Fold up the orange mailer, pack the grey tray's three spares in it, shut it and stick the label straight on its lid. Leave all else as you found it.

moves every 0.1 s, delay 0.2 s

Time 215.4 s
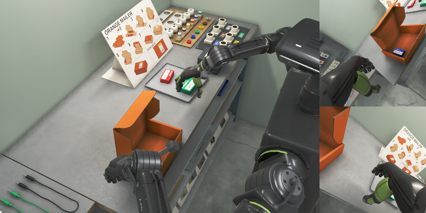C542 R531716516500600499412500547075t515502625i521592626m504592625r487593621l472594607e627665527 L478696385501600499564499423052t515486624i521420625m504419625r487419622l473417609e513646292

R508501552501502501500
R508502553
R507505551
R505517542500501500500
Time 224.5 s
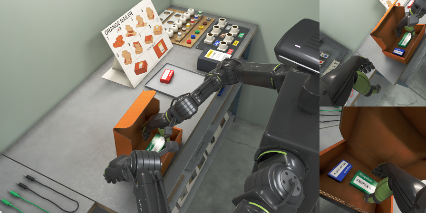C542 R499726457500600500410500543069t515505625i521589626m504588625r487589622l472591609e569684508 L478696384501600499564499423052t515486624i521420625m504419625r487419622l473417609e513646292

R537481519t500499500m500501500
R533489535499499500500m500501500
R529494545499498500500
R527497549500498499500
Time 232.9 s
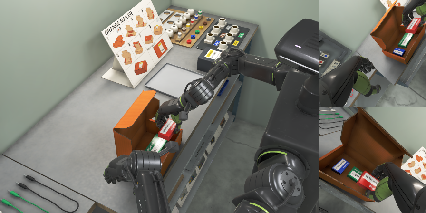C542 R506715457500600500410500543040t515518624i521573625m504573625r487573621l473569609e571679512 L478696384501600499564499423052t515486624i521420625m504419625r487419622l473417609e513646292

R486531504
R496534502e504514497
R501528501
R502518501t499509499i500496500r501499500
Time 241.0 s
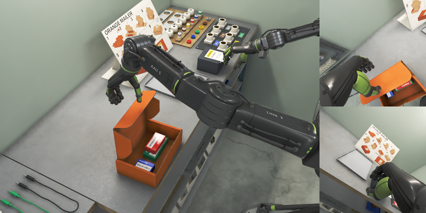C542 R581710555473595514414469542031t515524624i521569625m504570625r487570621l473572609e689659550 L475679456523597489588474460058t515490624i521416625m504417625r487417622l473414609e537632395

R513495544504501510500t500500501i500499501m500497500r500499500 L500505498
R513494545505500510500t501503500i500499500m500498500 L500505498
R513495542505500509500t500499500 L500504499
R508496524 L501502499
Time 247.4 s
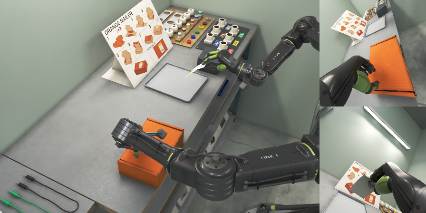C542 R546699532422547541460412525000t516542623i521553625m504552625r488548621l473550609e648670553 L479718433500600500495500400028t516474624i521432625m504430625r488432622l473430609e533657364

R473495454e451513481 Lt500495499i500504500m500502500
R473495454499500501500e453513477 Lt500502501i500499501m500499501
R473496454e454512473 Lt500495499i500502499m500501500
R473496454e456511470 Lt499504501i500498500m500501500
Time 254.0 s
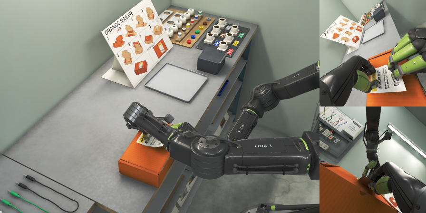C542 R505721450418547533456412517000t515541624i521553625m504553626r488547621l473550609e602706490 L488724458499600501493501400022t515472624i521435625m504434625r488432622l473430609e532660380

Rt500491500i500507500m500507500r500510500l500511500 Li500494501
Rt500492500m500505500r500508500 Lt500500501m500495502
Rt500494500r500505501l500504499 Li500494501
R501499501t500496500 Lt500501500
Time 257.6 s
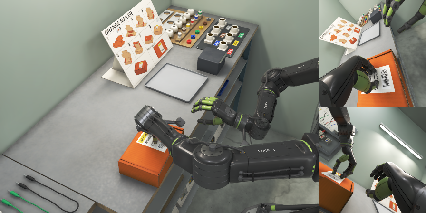C542 R538709473418547533456412517042t515518625i522576625m504575625r487576622l473578609e622706522 L496724454499600501493501400024t515473624i521434625m504434625r488433622l473430609e532657370

L508491495m499498501
L517491492
R503498499 L522496490
L520502491m500501500
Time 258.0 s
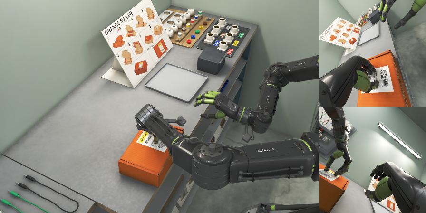C542 R539709476419547533456412517044t515517625i522576625m504576625r487576622l473579609e624706524 L498722453500600500492500400027t515474625i521433625m504432625r488433622l473430609e532656369

L513508495t500499499
L506513499
L502511500
L501510499m501498500
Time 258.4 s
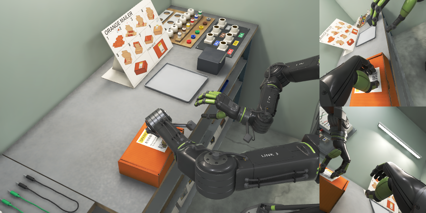C542 R540708476418547533456412517044t515517625i522576625m504576625r487576622l473579609e624706524 L505724450500600501492501400026t515474625i521433625m504434625r488433622l473430609e533655362

L501503498
Re500500501 L501492497e500493498
L498482487t501502500i500495500m500495500r500497500l500497500e503488488
L493474470i500497500m500497500e506488476
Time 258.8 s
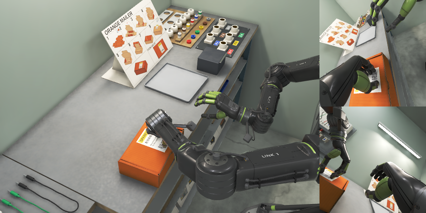C542 R539709476418547533456412517044t515517625i522576625m504576625r487576622l473579609e624706524 L505724450500600500492500400026t515474624i521433625m504433625r488433622l473430609e533655362

L491474457t500506500i500495500m500495500r500494500l500494500
L490476454
L490476455t500506500i500495500m500495500r500494500l500494500
L489477455
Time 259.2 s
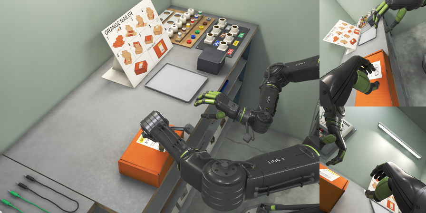C542 R540708476418547533456412517044t515517625i522576625m504576625r487576622l473579609e624706524 L501713434499600501492500400036t515479624i521427625m504427625r488427622l473425609e538650349

L488476455t500506500i500495500m500495500r500495500l500495500e513494475
L489476455i500496500r500496500e513492478
L492481466e509496485
L497491484
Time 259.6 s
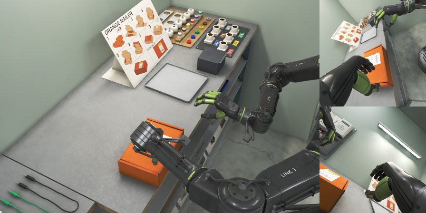C542 R539709476418547533456412517044t515517625i522576625m504576625r487576622l473579609e624706524 L496703414499600501492501400048t515485624i521422625m504422625r488421622l473419609e544648337

hold
L501500501
hold
hold
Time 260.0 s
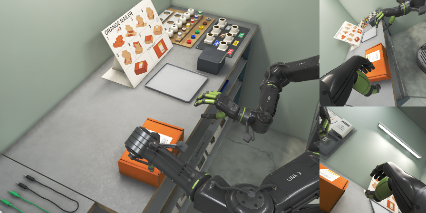C542 R539709476418547533456412517044t515517625i522576625m504576625r487576622l473579609e624706524 L495701409500600500492500400049t515486624i521421625m504421625r488420622l473419609e545648335

hold
R502499499
hold
hold
hold
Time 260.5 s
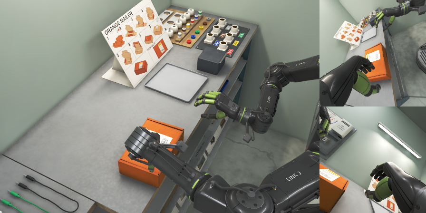C542 R539709476418547533456412517044t515517625i522577625m504576625r487576622l473579609e624706524 L495701409500600500492500400049t515486624i521421625m504421625r488420622l473419609e545648335

hold
hold
hold
hold
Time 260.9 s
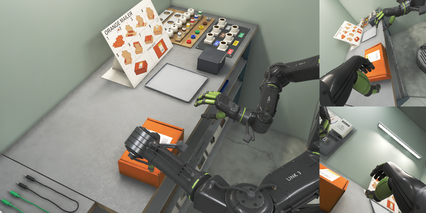C542 R539709475418547533456412517044t515517625i522576625m504576625r487576622l473579609e624706524 L495701409500600500492500400049t515486624i521421625m504421625r488420622l473419609e545648335

hold
hold
hold
hold
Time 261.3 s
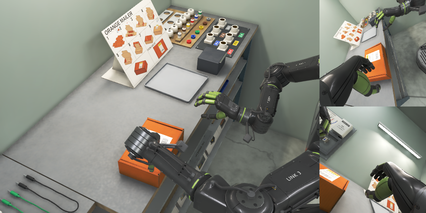C542 R539709475418547533456412517044t515517625i522576625m504576625r487576622l473579609e624706524 L495701409500600500492500400049t515486624i521421625m504421625r488420622l473419609e545648335

done
